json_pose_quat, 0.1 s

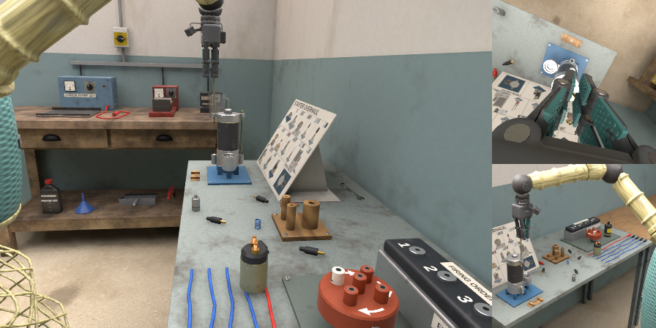R 765 -10 363, 0 1 -100, 34 94 1, 9. Base. Camera 242 -1064 392, 52 81 -29, 85 -53 3
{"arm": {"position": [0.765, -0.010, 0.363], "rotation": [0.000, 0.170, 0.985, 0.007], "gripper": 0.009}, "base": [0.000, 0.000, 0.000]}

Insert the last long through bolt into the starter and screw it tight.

{"arm": {"position": [0.765, -0.011, 0.346], "rotation": [0.000, 0.093, 0.996, 0.007], "gripper": 0.000}}
